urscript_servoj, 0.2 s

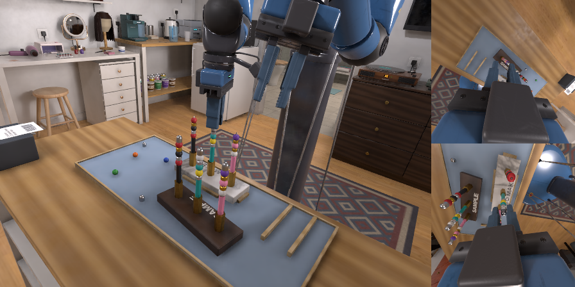R joints -31 11 93 0 -104 99, 448 1 178, 0 0 -100, -93 -38 0, 18. L joints -3 14 111 -1 -104 33, 565 191 305, 34 0 -94, 46 -87 17, 23. Torso joints 827. Base. Camera 892 354 404, -71 -55 -45, -64 77 7
servoj([-0.5399, 0.1914, 1.6247, -0.0050, -1.8120, 1.7222]) # right
rq_move(206) # right
servoj([-0.0610, 0.2358, 1.9399, -0.0191, -1.8212, 0.5697]) # left
rq_move(194) # left
set_torso([0.827])
set_base([0.000, 0.000, 0.0000])

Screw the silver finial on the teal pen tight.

servoj([-0.5397, 0.1922, 1.6228, -0.0044, -1.8108, 1.2598]) # right
set_base([0.000, 0.000, 0.0001])
